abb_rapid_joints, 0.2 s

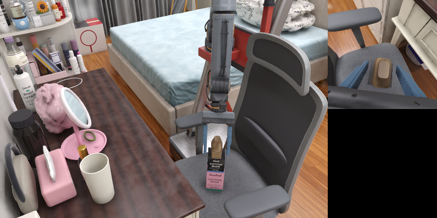R joints -54 37 129 -1 -19 1, 404 465 706, 32 44 -84, 81 -59 0, 82. Torso joints 541. Camera 921 1119 1502, -33 -75 -57, -89 44 -6
MoveAbsJ [-54.1,36.8,129.4,-0.5,-19.1,0.7], vmax, fine, tool0;
g_MoveTo 81.6;
Set_torso [541.2];

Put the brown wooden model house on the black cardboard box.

MoveAbsJ [-54.2,34.9,129.7,-0.4,-17.7,0.7], vmax, fine, tool0;
